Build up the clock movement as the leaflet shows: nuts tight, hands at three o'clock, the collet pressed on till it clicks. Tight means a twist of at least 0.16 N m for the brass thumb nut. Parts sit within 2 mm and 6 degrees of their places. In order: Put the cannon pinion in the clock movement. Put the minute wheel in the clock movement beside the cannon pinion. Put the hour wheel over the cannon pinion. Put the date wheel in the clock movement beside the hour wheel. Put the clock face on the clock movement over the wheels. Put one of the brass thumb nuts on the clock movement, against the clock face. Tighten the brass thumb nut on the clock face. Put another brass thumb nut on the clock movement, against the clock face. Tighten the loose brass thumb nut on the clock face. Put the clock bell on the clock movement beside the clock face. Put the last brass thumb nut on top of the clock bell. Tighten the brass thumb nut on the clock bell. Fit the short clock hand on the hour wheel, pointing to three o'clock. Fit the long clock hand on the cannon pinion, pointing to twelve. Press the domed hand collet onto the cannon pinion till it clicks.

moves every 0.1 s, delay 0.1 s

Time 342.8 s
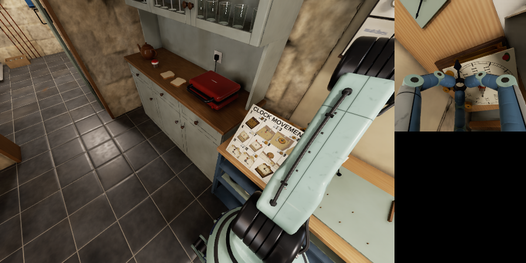C549 R645646371515598513405510529018t500483632i514508632m485508632e581535319

R477507523489483511500
R488513513495491507500
R495510505498496504500
hold
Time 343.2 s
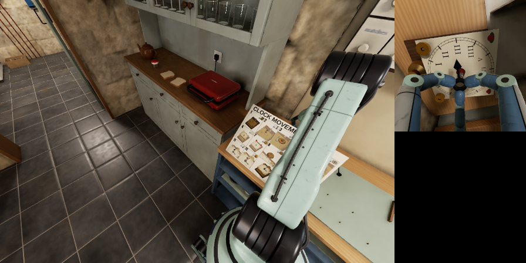C549 R636650380499600500400499507018t500483632i514508632m485508632e583543326

hold
hold
R501505499501500499500
R501509499502500498500
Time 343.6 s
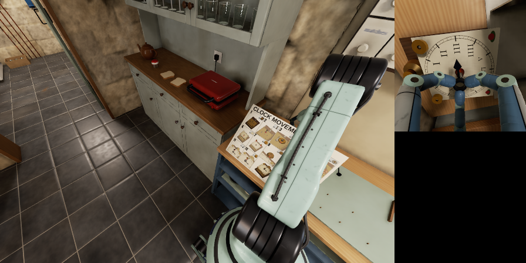C549 R636651379500600501400500507018t500483632i514508632m485508632e584544326

R500510499
R500510500
R500508500
R500505500
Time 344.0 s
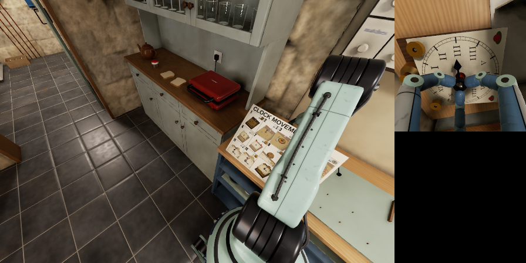C549 R636655379501600502400501507018t500483632i514508632m485508632e584545327

hold
R500501500
hold
hold
R500501500
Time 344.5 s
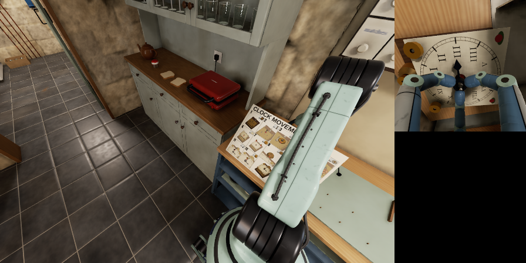C549 R636656379501600502400501507018t500483632i514508632m485508632e584545327

R500503500
R500505500
R499504501
R499502500
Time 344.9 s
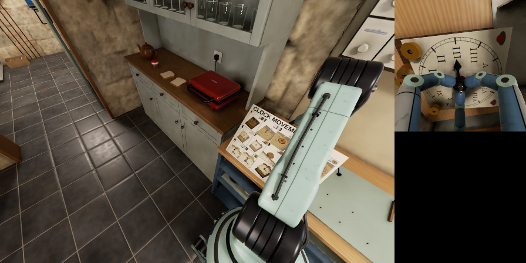C549 R636657379501600502400501507018t500482632i514508631m485507631e585546327

R500502500
hold
hold
R500502501i493496496m508497496
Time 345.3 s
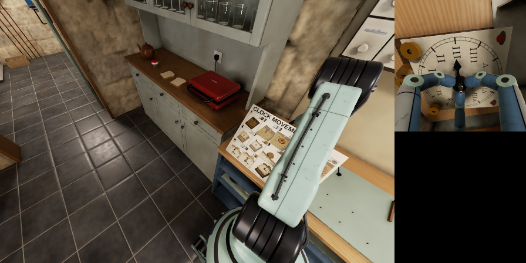C549 R636657379501600502400501507018t500482632i514508631m485507631e585546327

hold
hold
R499502501
hold
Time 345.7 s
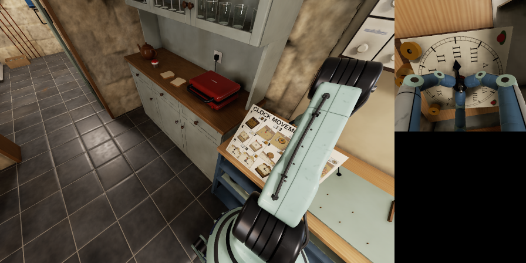C549 R636657380501600502400501507017t500482632i515508631m486508631e585546327

R499502500
R499502499
R499501498
R500501498
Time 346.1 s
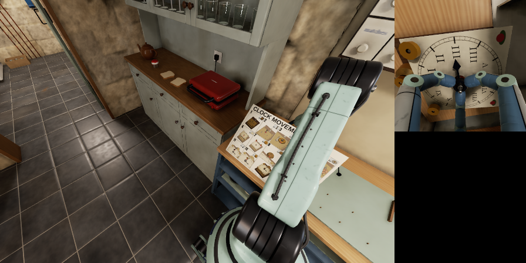C549 R636657379501600502400501507017t500482632i515508631m486508631e584545327

R501502499m506496496
R502502500
hold
R501501501
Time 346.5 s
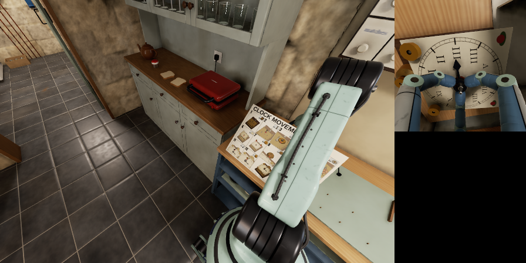C549 R636657379501600502400500507017t500482632i515508631m486508631e585546327

hold
R500501501
R500501502
R499501501
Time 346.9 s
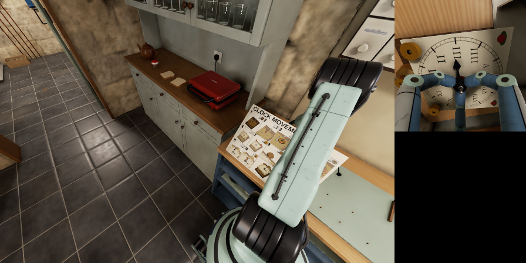C549 R636657380501600502400500507017t500482632i515508631m486508631e585546328

R499501499
hold
Rm505496497
hold
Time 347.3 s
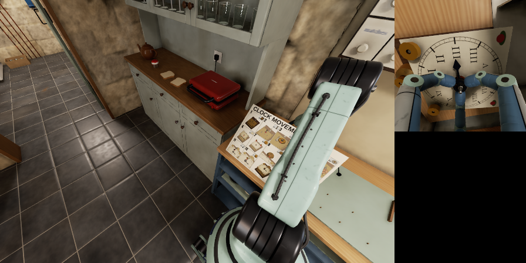C549 R636657379501600502400500507017t500482632i515508631m486508631e585546327

hold
R500502501
hold
R500502502
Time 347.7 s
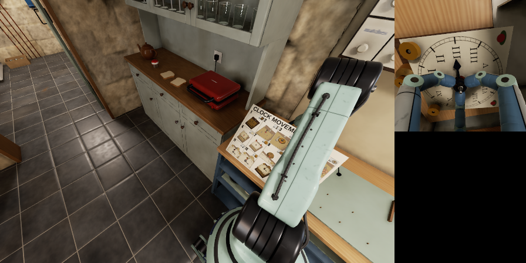C549 R636657380501600502400500507017t500482632i515508631m486508631e585546327

R499502502
R498502501
R498501499
R499500498
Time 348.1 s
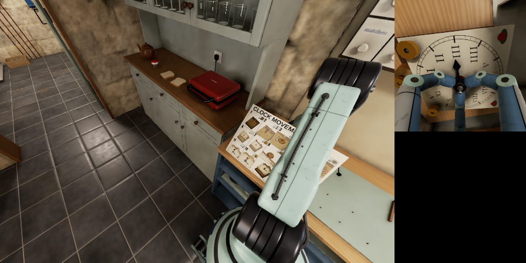C549 R635658380501600502400501507018t500482632i514508631m486508631e584546328

R500500498
R501500498
R502500498
R503500500
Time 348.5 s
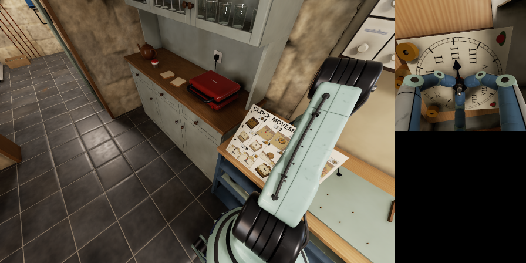C549 R636658379501600502400501507018t500483632i514508631m485508631e585546327

R503500501
R502500501
R501500502
R500500503
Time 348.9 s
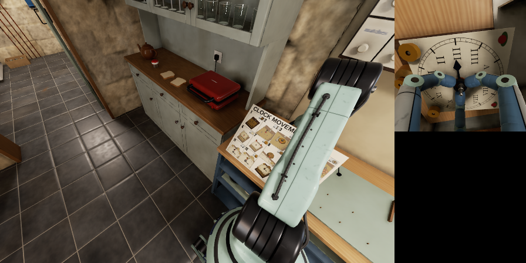C549 R637658379501600502400500507018t500483632i514509632m485508631e585546328

hold
R500500501
R499500499
hold
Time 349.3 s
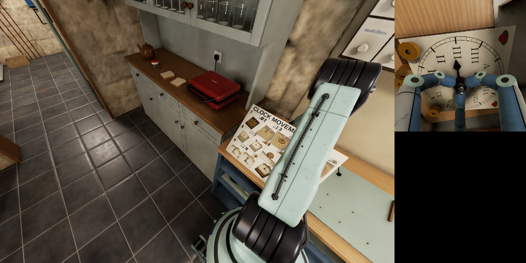C549 R636658379501600502400501507018t500483632i514508632m485508631e585546328

hold
hold
R501502500500501500500
R501503500500503500500
R501503500
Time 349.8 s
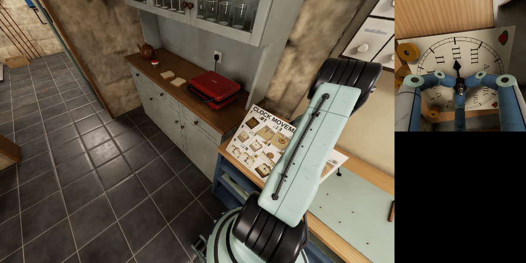C549 R636659379501600502400501509018t500483632i514509632m485508631e585547328

hold
hold
Rt500503498i495496497m505497498
Rt500501499i498499499m502499499
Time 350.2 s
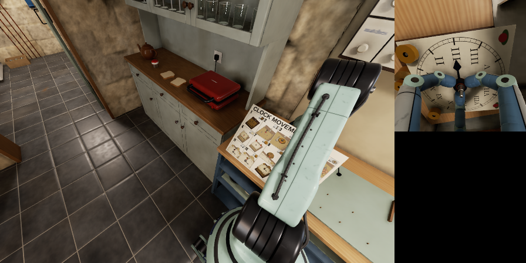C549 R636659379501600502400501509018t500483631i514509631m485508631e585547328

Rt500499500i501500500m499500500
Rt500497500i503502500m497501500
Rt500495501i504502500m496502500
Rt500496500
hold
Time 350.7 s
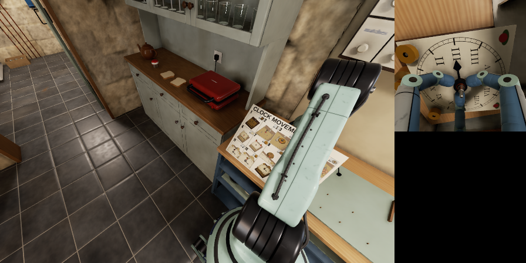C549 R636659379501600502400501509025t500479632i518510632m482510632e585547328

Rt500499500m499501500
Ri501501500m499501500
Rt500499501i501501501
R500498500m499501501
R500489500
R501480499i501500500
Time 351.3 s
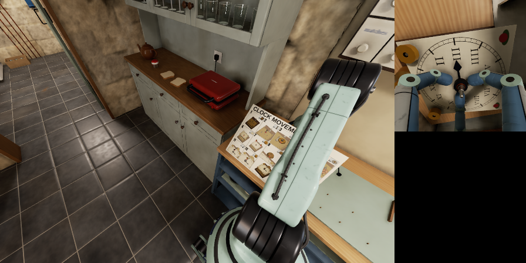C549 R636658379501600502400500509030t500477633i520512633m480511632e585546327

R506476493503500497500
R512477486506500493500
R519487479508499490500
R525498474510499488500
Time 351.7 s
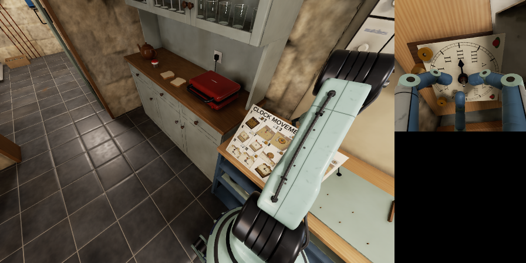C549 R641648375508599508401507509031t500476633i520512632m480511633e582537320

R531504469509499488500
R534506466507499490500
R534507465504500492500
R535507465500500495500
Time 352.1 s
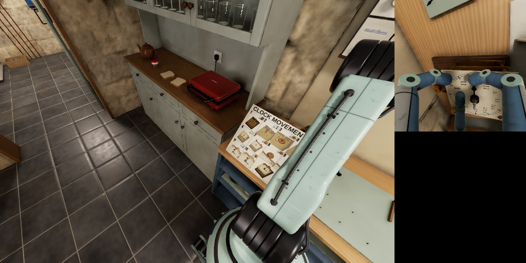C549 R655650362523595521403522509031t500476633i520512632m480511633e586533312

R536509466497500499500
R535512467495499502500
R534516468493499506500
R533520469492499510500
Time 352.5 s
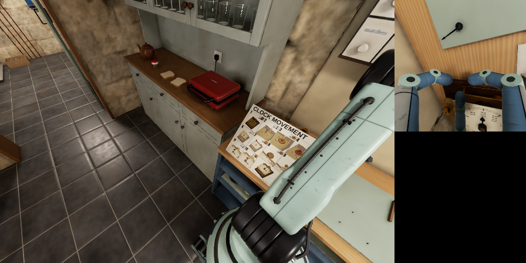C549 R670655346523596516403522507031t500476633i520512632m480511633e598539308

R532523472491500513500
R527523477491500513500
R520523483492499510500
R512522490495499506500
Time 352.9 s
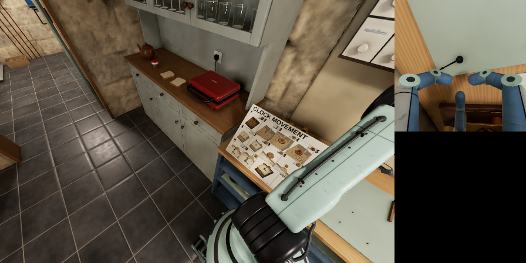C549 R683665335504600504400504505031t500476633i520512632m480511633e613556306

R505514495
hold
hold
hold
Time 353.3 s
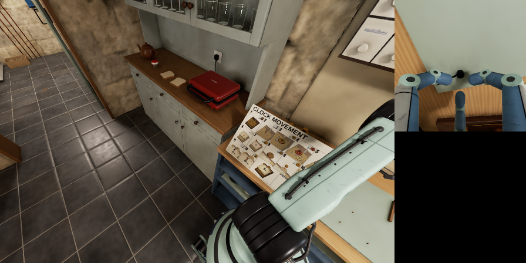C549 R685669333500600501400500504031t500476633i520512632m480511633e616560306

R499511502
R499521503499500501500
R499521502
R500517501
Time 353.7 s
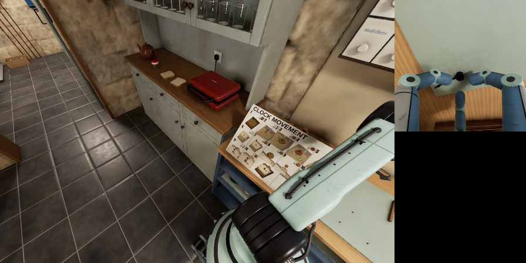C549 R684675333500600500400500504031t500476633i520512632m480511633e617565307

R500512500
R500508500
R500504501
hold
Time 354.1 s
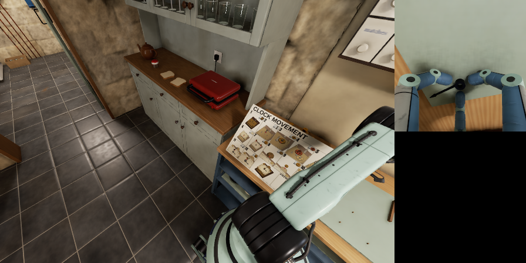C549 R684680334500600500400500504030t500477632i520512632m480512632e618567308

hold
R499501500
R499500500
hold
Rm499501500
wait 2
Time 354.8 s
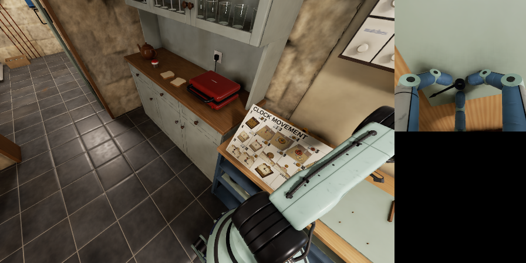C549 R684680333500600500400500504031t500477632i520511632m480512632e618567308

Rt500505500i496498500m504498500
hold
Ri496498500
Rt500503500i496498500m504497500
Rt500503500i496498500m504497500
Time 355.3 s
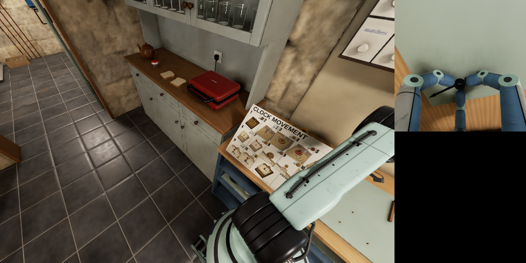C549 R684680333500600500400500504022t500481632i517510632m483510632e618567308

Rt500503500i496498500m504497500
Rt500504500i496498500m504498500
Rt500499500i500499500m502499500
R500500500t500501499i497498498m503498498
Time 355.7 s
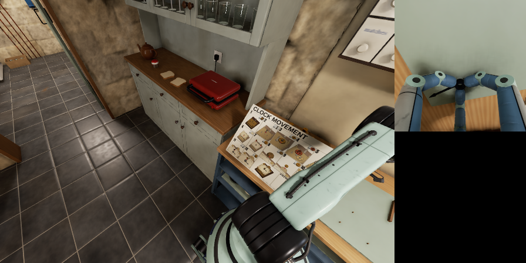C549 R684680333500600500400500504015t500484633i513508633m487507633e618567308

Rt500504497i493496495m506497495
Rt500507495i491495493m509495493
Rt500506496m508496494
Ri493495495m507496496
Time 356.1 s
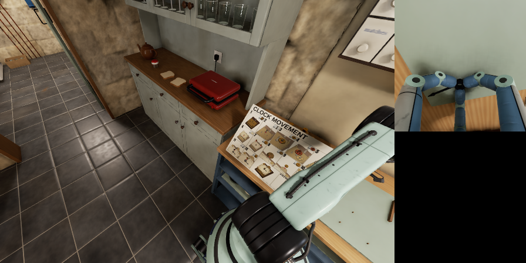C549 R684680333500600500400500504013t500485631i512507631m488506631e618567308

hold
hold
R500492500
R500484500
